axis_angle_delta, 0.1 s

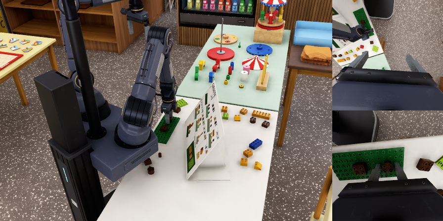R 402 -34 24, 0 0 -100, 92 40 0, 41. L 416 163 456, 0 0 -100, 0 100 0, 110. Base. Camera -621 -1061 1118, 57 58 -58, 69 -72 -5

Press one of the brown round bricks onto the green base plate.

right position: 0.0 0.0 0.1; rotation: -0.65 0.69 -0.32 0.1
left position: 0.0 0.0 0.0; rotation: 0.24 -0.97 -0.08 0.1
base: 0.0 0.0 0.0
